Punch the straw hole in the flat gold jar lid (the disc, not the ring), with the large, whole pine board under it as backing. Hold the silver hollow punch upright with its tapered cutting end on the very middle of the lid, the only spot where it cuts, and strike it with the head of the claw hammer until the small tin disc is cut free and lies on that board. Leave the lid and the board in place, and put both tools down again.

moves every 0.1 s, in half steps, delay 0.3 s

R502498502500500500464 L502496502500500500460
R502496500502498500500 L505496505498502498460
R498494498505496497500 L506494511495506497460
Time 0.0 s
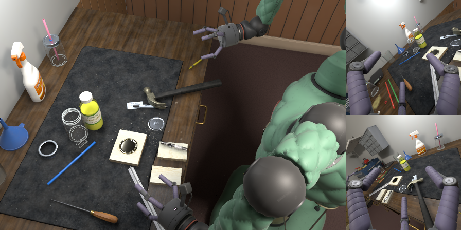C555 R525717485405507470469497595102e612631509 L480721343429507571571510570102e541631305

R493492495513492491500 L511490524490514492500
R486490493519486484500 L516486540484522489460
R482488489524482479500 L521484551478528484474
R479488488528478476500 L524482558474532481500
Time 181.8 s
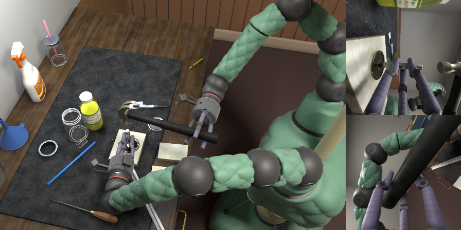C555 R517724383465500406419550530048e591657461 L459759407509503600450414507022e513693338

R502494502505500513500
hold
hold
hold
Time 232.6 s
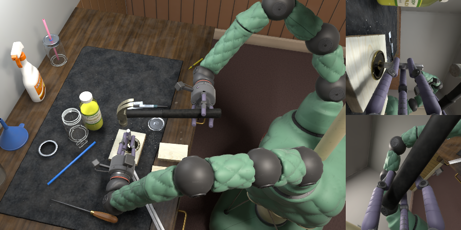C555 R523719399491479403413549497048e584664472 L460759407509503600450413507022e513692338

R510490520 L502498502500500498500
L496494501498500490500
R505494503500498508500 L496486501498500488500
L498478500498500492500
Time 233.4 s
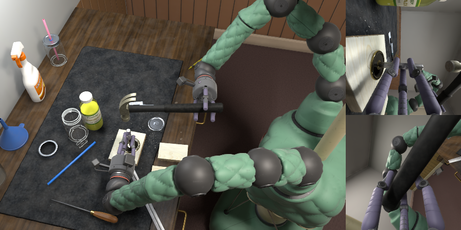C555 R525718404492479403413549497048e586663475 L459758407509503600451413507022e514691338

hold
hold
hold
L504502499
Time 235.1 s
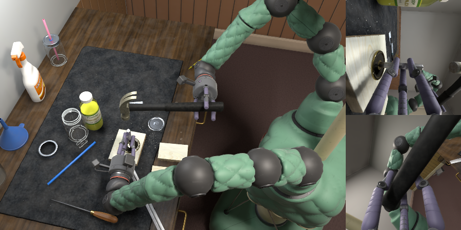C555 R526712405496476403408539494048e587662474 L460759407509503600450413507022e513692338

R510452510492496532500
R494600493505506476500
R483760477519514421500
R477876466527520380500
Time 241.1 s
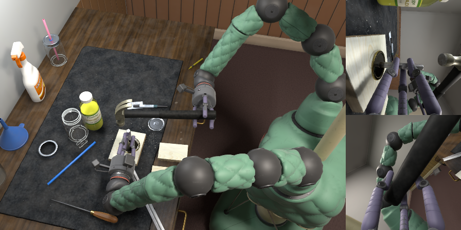C555 R526724404492479403412547498049e583667476 L460759407509503600451413507022e513693338

hold
hold
hold
hold
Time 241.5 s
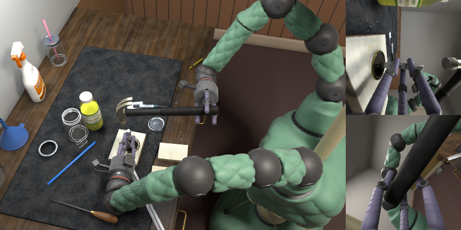C555 R526722404492479403413550496049e584666476 L460759407509503600450413507022e513693338

hold
R510490500 L506498501501500506500
R516486501 L510498500500500512500
R520484500 L510498500500500512500
R520484500
R515488501 L502498502500500498500
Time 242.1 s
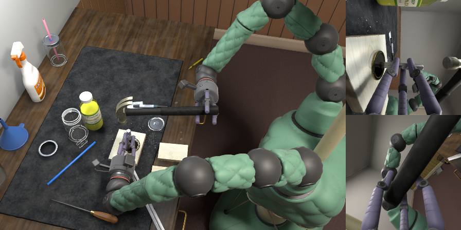C555 R527721404492479403413549497049e585665476 L460759407509503600453412506022e513692338

L498494500498500490500
L498486500498500488500
L498478502
L500470500499500496500
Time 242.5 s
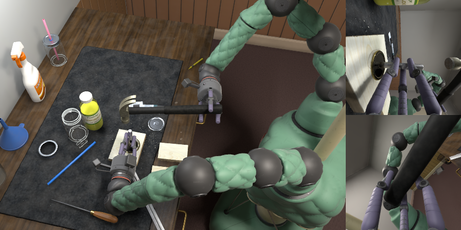C555 R529720404492479403413549497049e587664476 L460759407509503600454412506022e513692338

L502472500
L502478500
hold
hold
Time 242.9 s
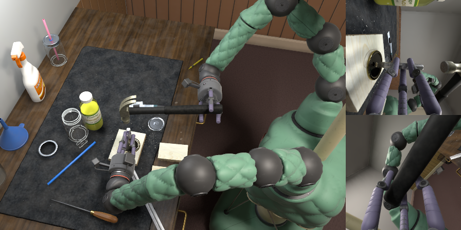C555 R530720404492479403413549496049e587663476 L460756407509503600450414507022e514690338

hold
hold
R511492512
R518490529 L502494502
R530486557 L502492502
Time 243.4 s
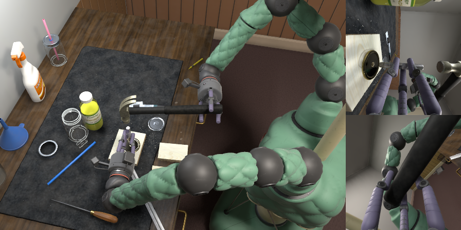C555 R529720404492479403413549496049e587663476 L460755407509503600450414507022e515689338

R539486584500502508500 L504490501
R542490606501504506500 L506490501497502505500
R540496618500506502500 L510490500494502509500
R530504631499510496500 L514488499489502516500
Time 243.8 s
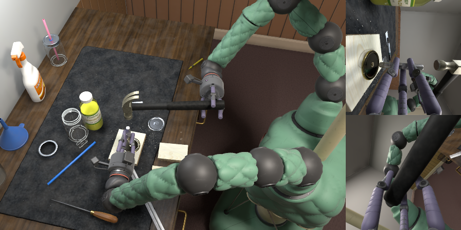C555 R533719411492479403413549497049e591662480 L460755408509503600450414507022e515689338

R522512638498512492500 L520488498484504524500
R517518645498514490500 L524488499479504529500
R516520648498514490500 L526488499478506531500
R516520648498516490500 L527488501476506533500
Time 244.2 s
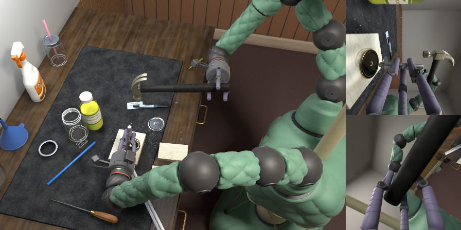C555 R538720432485479403417555501049e600663490 L461754407510509599457411512022e517685338

R515520646498516490500 L528488498476508533500
R513520646498516488500 L528488498476508533500
R514522642498514490500 L528490498476510531500
R516528631498514492500 L528490498476510531500
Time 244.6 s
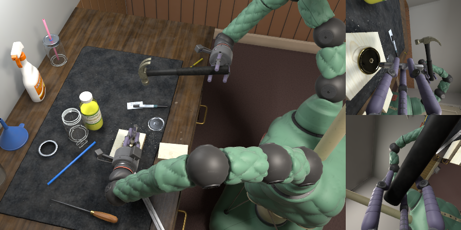C555 R540724456474480405424565507049e608666500 L465752407510523597474407525022e522677338

R519534614499512494500 L528492498476512531500
R521540596499510496500 L528492498478512531500
R522542579500508498500 L528492498478514531500
R518542560500506502500 L528492498477514529500
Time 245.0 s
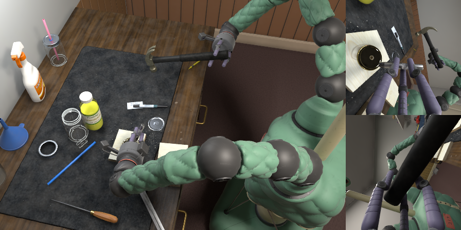C555 R542729478464482408432572512049e613671508 L469751407509538592493408539022e528669339

R515540544 L528494498475516529500
R511534524503502505500 L528496496475518529500
R506528509506500507500 L528496496475518528500
R502522498513496505500 L528496496477520527500
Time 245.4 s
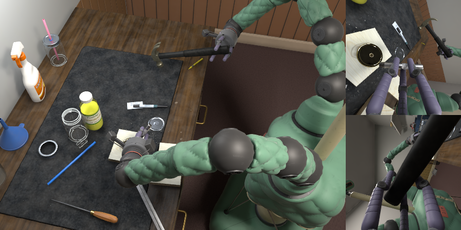C555 R545736489460483410436576514049e615678514 L474751407508551585511414550022e534662340

R500516490521492504500 L528496496477520527500
R499512484531490500500 L526498497477520525500
R500510482536488497500 L528500496477520525500
R500510480538488494500 L526500497477522525500
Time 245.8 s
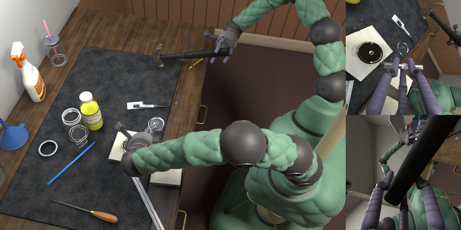C555 R546741490461487409436575517049e614680515 L478751407508564577530425559022e539657341

R502510479540486494500 L528502496476524523500
R502512481540486494500 L526502497476524521500
R502514481542486496500 L528502496476524521500
R504516481542486496500 L528502496476524521500
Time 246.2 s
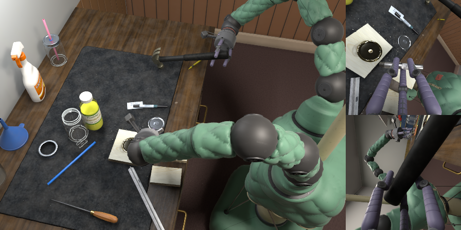C555 R545743487467507406437573527049e614674511 L482752406507574566547439563022e544653342

R505520483542488496500 L528502496476526521500
R507522482542488498500 L528504496475526519500
R507524484540488498500 L526506497475526517500
R507524484542488498500 L528506496475528515500
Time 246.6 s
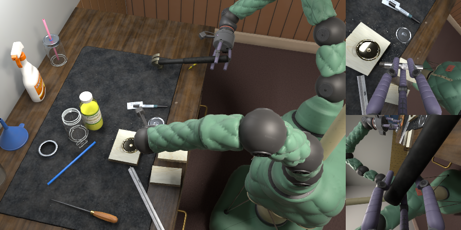C555 R546746484475531408438568539049e615667506 L487753406506584555563454563022e548650344

R507526486542488498500 L528506496475528515500
R509530486543488500500 L528506496475528515500
R510532488541488500500 L528508496475530515500
R510534488541490500500 L528508496474530513500
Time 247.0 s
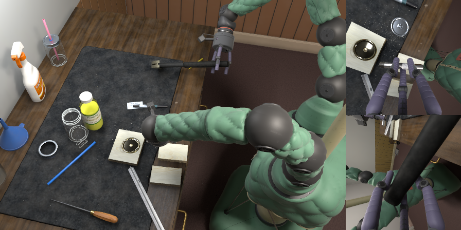C555 R547751481483552416437559550049e616662501 L491754405505591541576470558022e550648345

R510536490543490500500 L525508495474530511500
R510538490543490501500 L525508495475530509500
R511540492543490501500e499474476 L527510494475530509500
R511542492542492504500 L528510496475530507500
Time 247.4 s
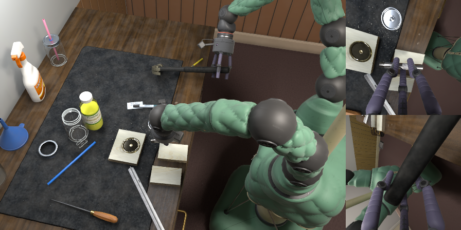C555 R548757479488571431434547559049e617657495 L495756405503596527586484548022e552647348

R511544494542492504500 L528510496475530507500
R509546496542492504500 L526512497475528505500
R507548496542494506500 L524518497476526505500
R505548497540494506500 L520528498482522504500
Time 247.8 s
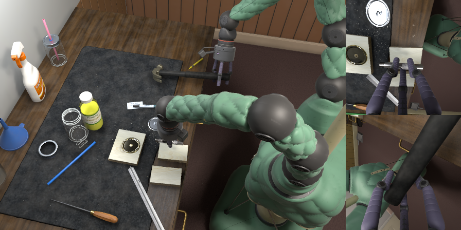C555 R550765478490586450431531566049e617653491 L499758404502599512594494534022e552646351

R505548497536494507500 L514540499488516502500
R504542497528496509500 L510544498
R504536497522496510500 L506544499
R502528500514496509500 L504536497
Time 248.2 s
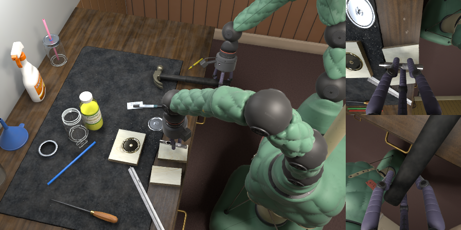C555 R551774478489595472429513570049e616651487 L502763404501600501598499521022e550647354

R502522498508496509500 L502526500
R502516500506496507500 L502516500
R502512500503496505500 L500508500500500502500
hold
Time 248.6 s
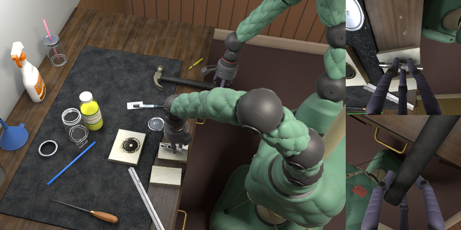C555 R551780478484597481429502570049e615652487 L503770404501600500598499520022e547650356

hold
hold
hold
hold
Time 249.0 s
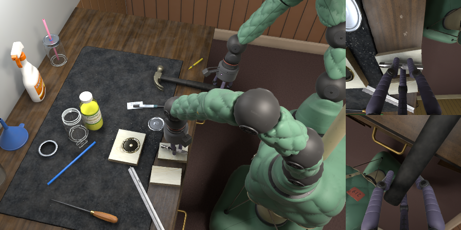C555 R551781478482596481428500570049e615653487 L503771404500600500598500520022e546650357

hold
L502498498
hold
hold
R502500498502498500523 L502498498498500500525
R502498500500500500500
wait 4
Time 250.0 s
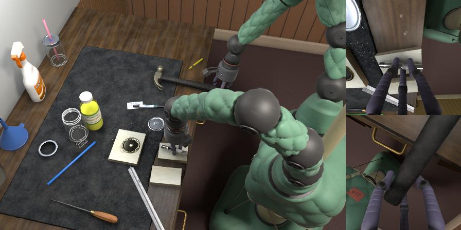C555 R551782478481596480429500570049e615653487 L503771404500600500598500520022e546650357

hold
hold
hold
hold
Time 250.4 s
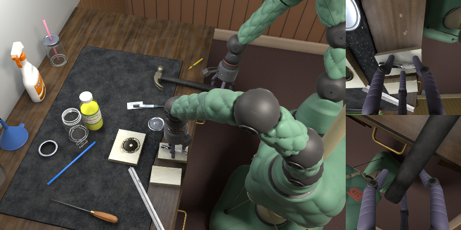C555 R551782478482596481428500570072e615653487 L503771404500600499598500520048e546650357

R504486501 L502486500
R507472505 L502474500
R512448508 L504450497502500502500
R515426513500500502500 L505430497503500504500
R519400514504500509500 L513408493506500511500
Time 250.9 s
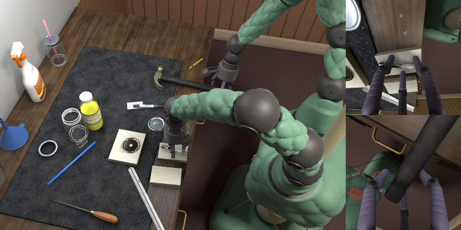C555 R551780478482596481428500570072e616652487 L503770404500600499598500520048e547650357

R524382516507500517500 L524396489508500519500
R529366514511500526500 L536390485511500526500
R531362514513500534500 L541390481515500532500
R527382511513500532500 L536408485514500528500
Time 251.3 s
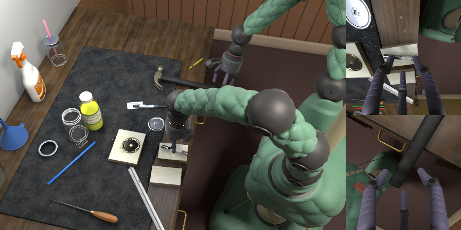C555 R553766481478596483429496570072e628646482 L504757403495600502598505520048e556644351

R518412509509500525500 L528432488511500522500
R509448504 L515462493
R503474504503500505500 L507482496
hold
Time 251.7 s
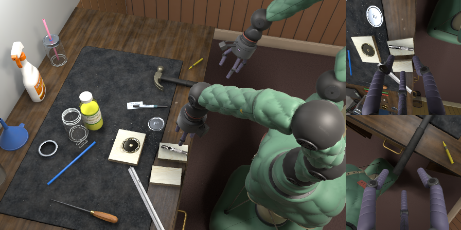C555 R558747482461592489431479569072e650640472 L510742400479597509596519521048e575640339

hold
hold
L502496500
hold
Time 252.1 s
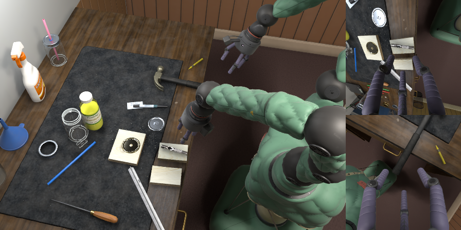C555 R558744483459591491431476569072e653639470 L511740400477597510596521521048e577640337

R502498498
L500496500
hold
R502498498
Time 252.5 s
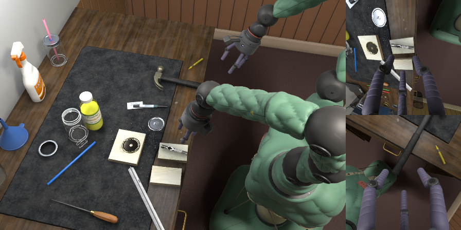C555 R558744483459591491431476569072e653639470 L511740400477597510596521521048e577640337

hold
hold
hold
hold
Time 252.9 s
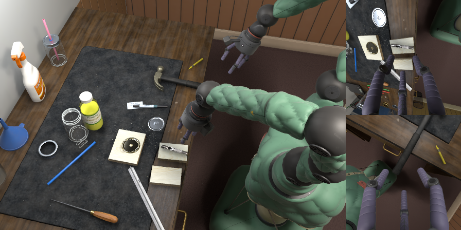C555 R558744483459591491431476569072e653639470 L511740400477597510596521521048e577640337

done
